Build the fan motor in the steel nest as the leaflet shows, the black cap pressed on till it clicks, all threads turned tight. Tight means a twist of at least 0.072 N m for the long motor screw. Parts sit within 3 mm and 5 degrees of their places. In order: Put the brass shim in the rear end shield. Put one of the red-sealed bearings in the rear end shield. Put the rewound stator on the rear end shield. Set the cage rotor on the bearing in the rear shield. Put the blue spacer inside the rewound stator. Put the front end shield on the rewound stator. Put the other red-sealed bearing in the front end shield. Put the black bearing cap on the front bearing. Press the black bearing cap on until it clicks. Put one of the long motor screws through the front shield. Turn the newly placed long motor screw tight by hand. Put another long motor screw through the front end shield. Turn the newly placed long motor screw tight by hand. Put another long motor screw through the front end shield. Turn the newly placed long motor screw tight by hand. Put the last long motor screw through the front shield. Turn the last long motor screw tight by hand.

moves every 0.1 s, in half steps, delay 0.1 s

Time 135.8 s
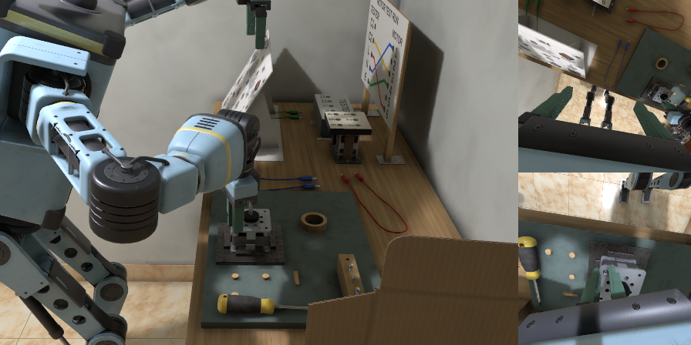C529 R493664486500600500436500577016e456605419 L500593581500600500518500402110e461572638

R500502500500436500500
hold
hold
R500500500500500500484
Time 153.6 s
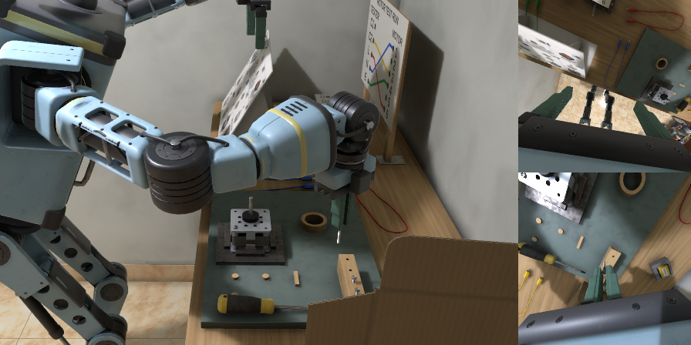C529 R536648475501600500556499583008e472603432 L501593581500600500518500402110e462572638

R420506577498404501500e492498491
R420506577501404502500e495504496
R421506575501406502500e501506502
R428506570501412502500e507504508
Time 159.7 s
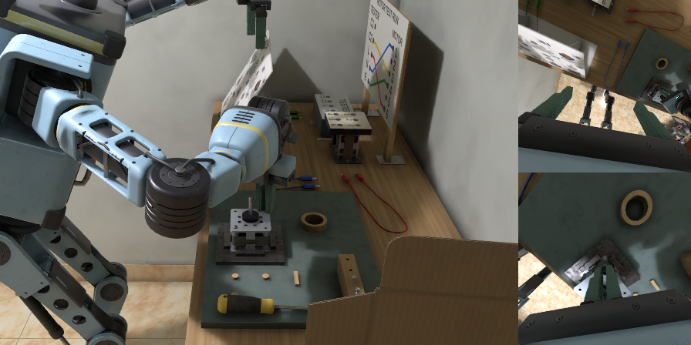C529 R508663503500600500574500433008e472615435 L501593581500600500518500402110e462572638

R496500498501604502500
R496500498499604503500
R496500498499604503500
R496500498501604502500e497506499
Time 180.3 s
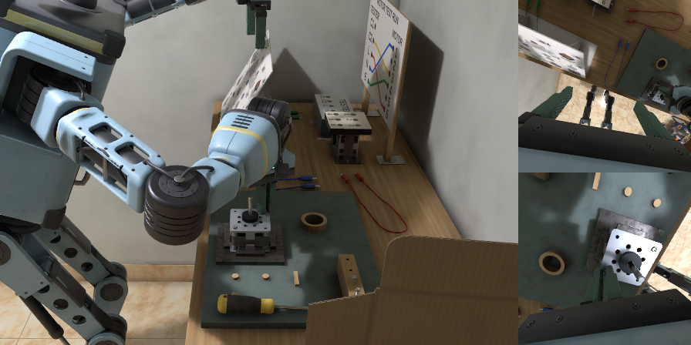C529 R508664502500600500403500476008e471619435 L501593581500600500518500402110e462572638

R498500501500596500510
R498500501500518500508e501496497
R500500500500438500500
R502500499500402500500
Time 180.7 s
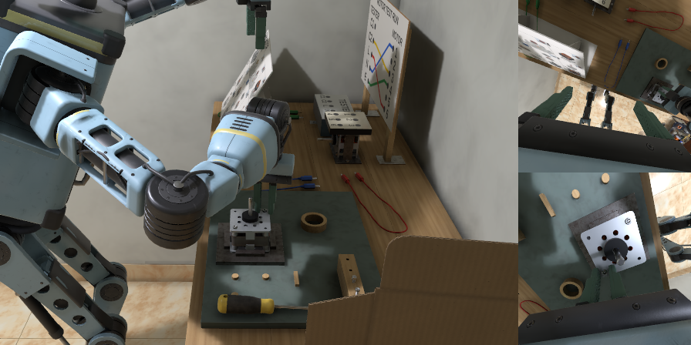C529 R508664502500600500400500492016e471619435 L500593581500600500518500402110e462572638

R500500500502396499500
R500500500501394497500
R500500500499394498500e501488497
R500500500499394498500
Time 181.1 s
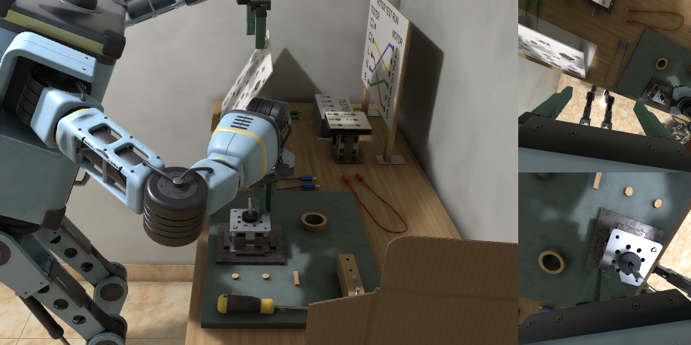C529 R508664502500600500429500430016e471617435 L500593581500600500518500402110e462572638

R500500500500394500500
R500500500498392501500
R500500500499394498500
R500500500499394498500e501490497
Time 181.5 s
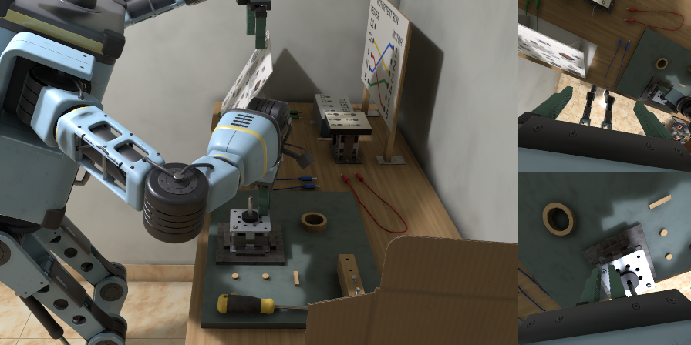C529 R508664502500600500502500400016e472616435 L501593581500600500518500402110e462572638

R500500500499396498500
R500500500500394500500
R500500500500394500500
R502500499499396498500e502490499
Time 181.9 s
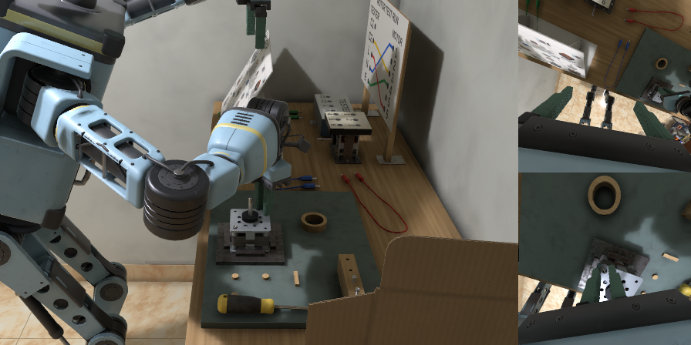C529 R508664502500600500580500440016e472615434 L501593581500600500518500402110e461572638

R500500500499396498500
R500500500500392500500
R500500500500394500500
R500500500499394498500
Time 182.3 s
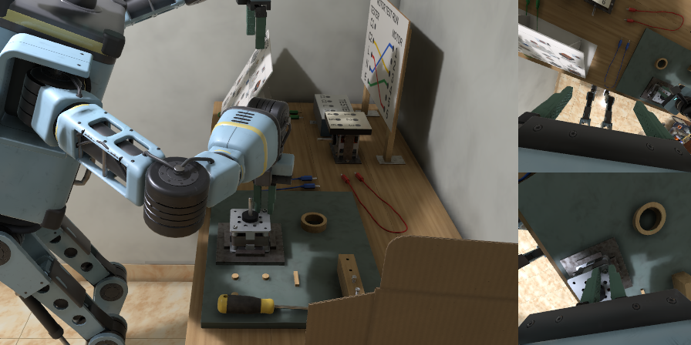C529 R508664502500600500600500505016e472613434 L500593581500600500518500402110e461572638

R500500500499394498500e502490499
R500500500499394498500
R500500500499394498500
R500500500500396500500
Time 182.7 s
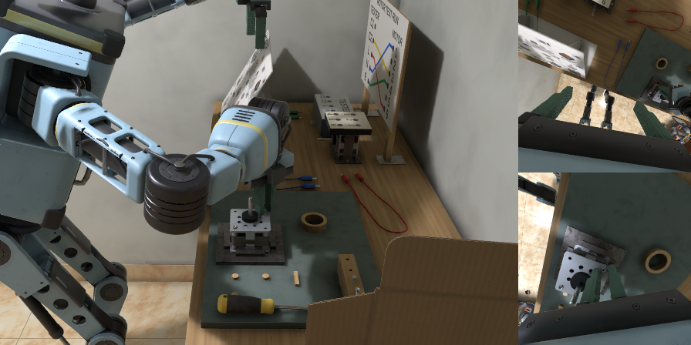C529 R508664502500600500557500582016e472612434 L501593581500600500518500402110e461572638

R500500500500396500500
R500500500499394498500e502490499
R500500500499394498500
R500500500500394500500
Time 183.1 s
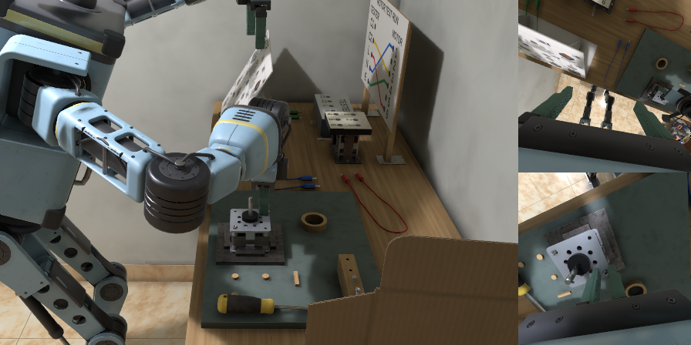C529 R508664502500600500491500600016e472610434 L501593581500600500518500402110e462572638

R500500500500402500500
R500500500500438500500
hold
hold
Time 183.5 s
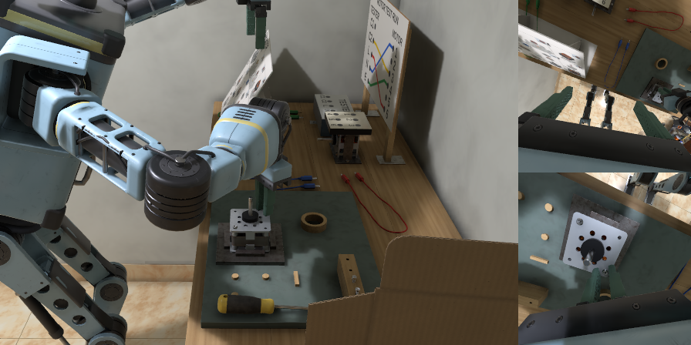C529 R508664502500600500438500579016e472610434 L501593581500600500518500402110e461572638

R500500500500500500484
hold
hold
hold
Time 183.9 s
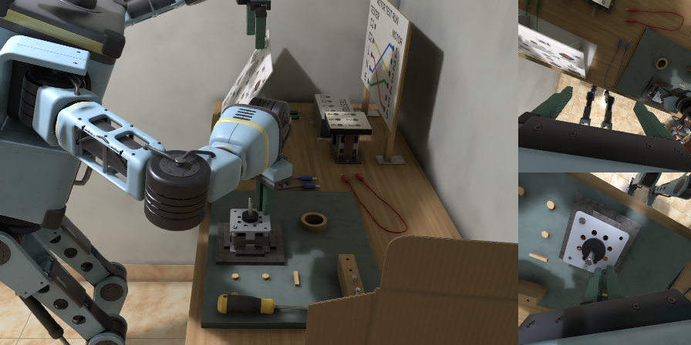C529 R508664502500600500438500579008e473610434 L501593581500600500518500402110e462572638

R500500500500506500500
R500500500500536500500
R500500500500568500500e499498498
R500500500500582500500
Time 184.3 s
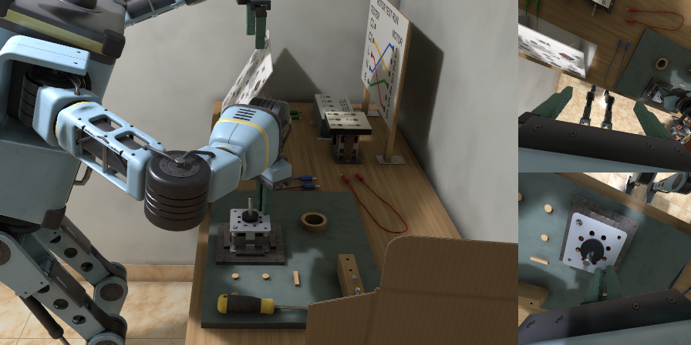C529 R508664502500600500454500589008e472610434 L501593581500600500518500402110e461572638

R500500500500582500500
R500500500501582502500
R500500500501584502500
R500500500500582500500e499500498
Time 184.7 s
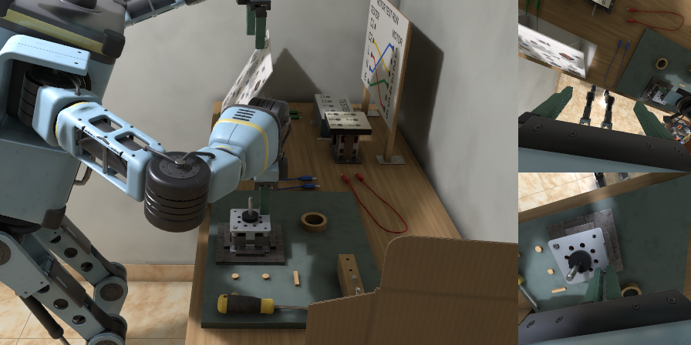C529 R508664503500600500523500597008e472612434 L501593581500600500518500402110e461572638

R502500499500576500500
R502500499500548500500
R501500497500518500500
hold
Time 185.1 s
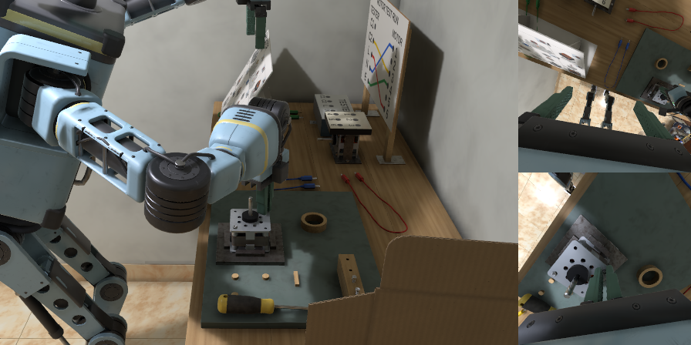C529 R508664503500600500557500582008e472612434 L500593581500600500518500402110e461572638

hold
R501500497500528500500
R501500497500556500500
R501500497500566500500
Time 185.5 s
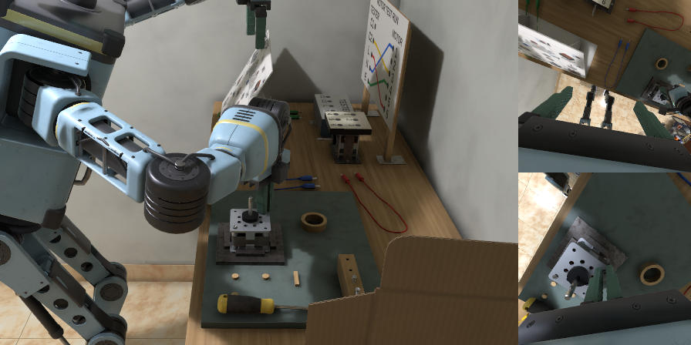C529 R508664503500600500568500573008e472612434 L500593581500600500518500402110e461572638

R501500497500564500500
R499500498500548500500
R499500498500532500500e501494497
R499498498500526500500
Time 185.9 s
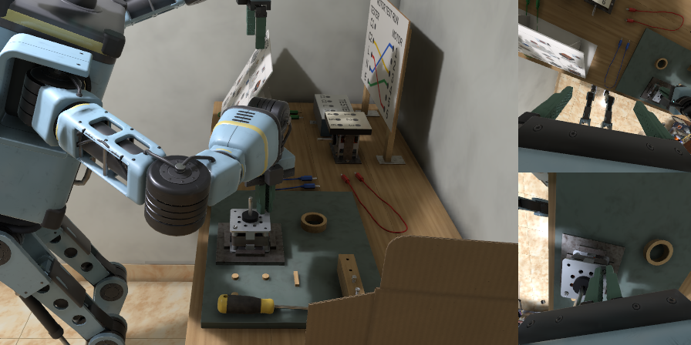C529 R508664503500600500593500538008e472612434 L501593581500600500518500402110e462572638

R499498498500524500500
R499498498500522500500
R499498498500524500500
R499498498500540500500
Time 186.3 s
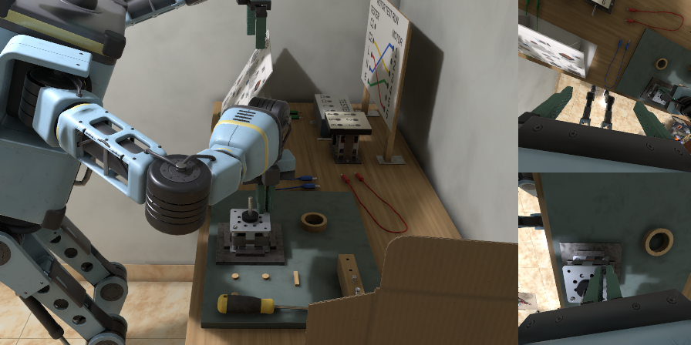C529 R508664503500600500597500523008e473613434 L501593581500600500518500402110e462572638

R499498498502556499500
R499498498502548499500
R499498498500532500500
R499498498500524500500
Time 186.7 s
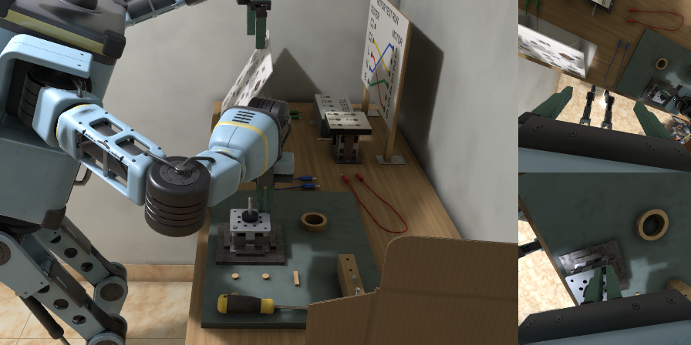C529 R508664503500600500599500488008e472614434 L501593581500600500518500402110e462572638

R499498498500522500500
R498498497500522500500
R498498497500522500500
R499498498500524500500
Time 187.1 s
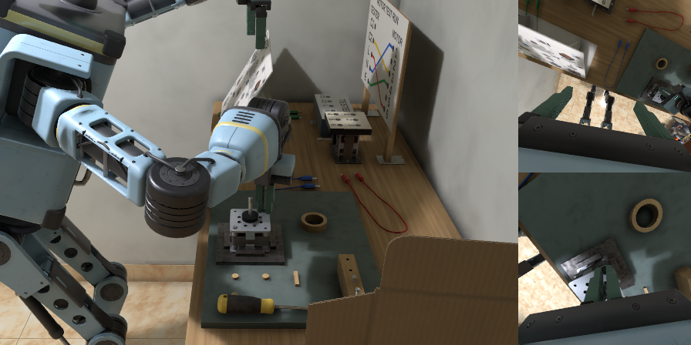C529 R508664503500600500596500471008e472614434 L501593581500600500518500402110e462572638

R499498498500524500500
R499498498500522500500
R499498498500522500500
R499498498498522501500
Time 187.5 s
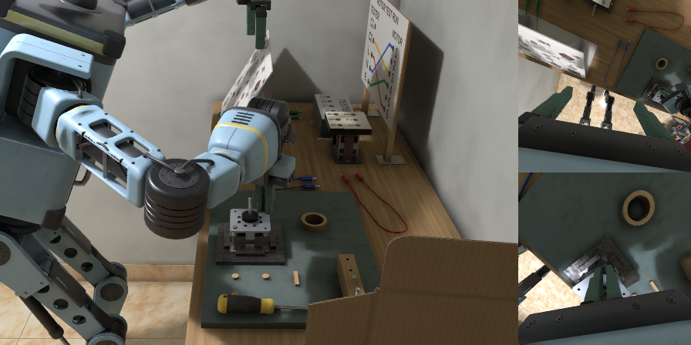C529 R508664503501600500590499457008e472614434 L501593581500600500518500402110e462572638

R499498498499522503500
R499498498501522502500e499494498
R499498498500524500500
R499498498500522500500
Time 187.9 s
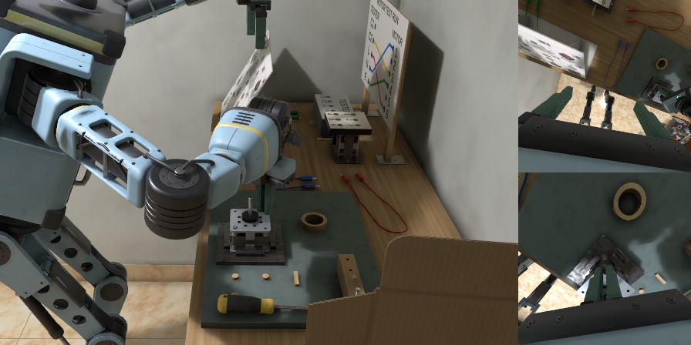C529 R508664502500600500580500440008e472614434 L501593581500600500518500402110e461572638

R500498500500522500500
R500498500500522500500
R500498500500526500500
R500498500500542500500
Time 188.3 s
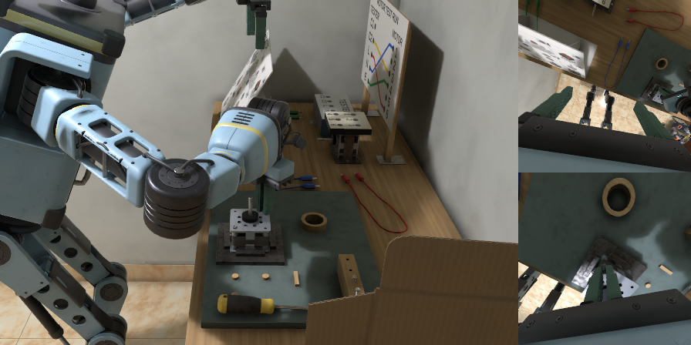C529 R508664502500600500568500427008e472615434 L501593581500600500518500402110e461572638

R500498500500554500500
R500498500500548500500
R500498500500532500500
R500498500500524500500
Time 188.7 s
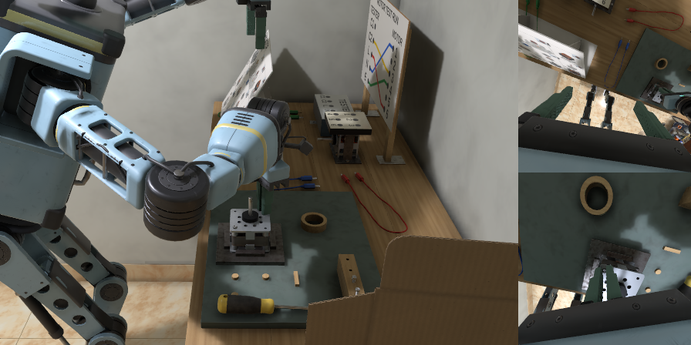C529 R508664502500600500543500410008e472616435 L501593581500600500518500402110e461572638

R500498500500522500500
R500500500500498500500
hold
hold
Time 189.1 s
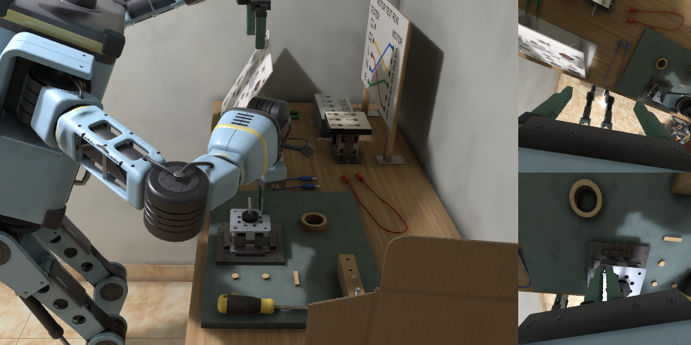C529 R508664502500600500537500407008e472616435 L501593581500600500518500402110e461572638

hold
hold
R500500500500516500500
R500500500500534500500
R500500500500542500500
